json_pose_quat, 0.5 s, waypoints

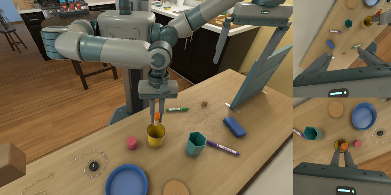R 516 255 176, 10 2 -100, 21 -98 0, 17. L 381 505 385, 0 0 -100, 0 -100 0, 128. Camera 879 293 622, -72 -15 -67, -21 98 0
{"right": {"position": [0.516, 0.255, 0.176], "rotation": [0.005, -0.993, -0.104, -0.049], "gripper": 0.017}, "left": {"position": [0.381, 0.505, 0.385], "rotation": [0.000, 1.000, 0.000, -0.001], "gripper": 0.128}}

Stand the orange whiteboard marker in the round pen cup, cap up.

{"right": {"position": [0.521, 0.259, 0.128], "rotation": [0.005, -0.992, -0.102, -0.070], "gripper": 0.000}, "left": {"rotation": [0.000, 1.000, 0.000, 0.000]}}
